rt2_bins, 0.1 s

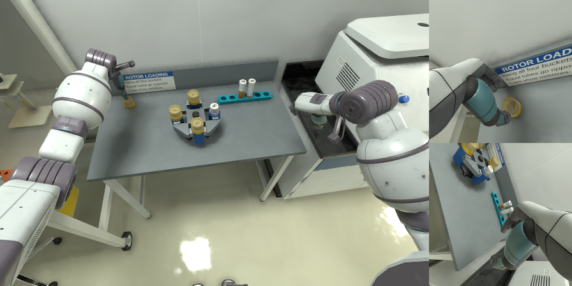R 592 -361 966, 28 -32 -90, 77 64 0, 42, tips 21 16 153, 21 100 155, 8 55 93. L 913 390 859, 1 0 -100, -89 -46 0, 63, tips 21 -16 153, 34 -100 154, 9 -100 154. Base. Camera 144 -5 1499, 56 -4 -83, -6 -100 0

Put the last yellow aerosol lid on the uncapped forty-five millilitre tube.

0 128 128 128 128 128 128 165 128 128 128 128 128 128 128 128 128 128 128 127 128 128 128 120 128 128 128 128 128 128 128 128 128 128 128 128
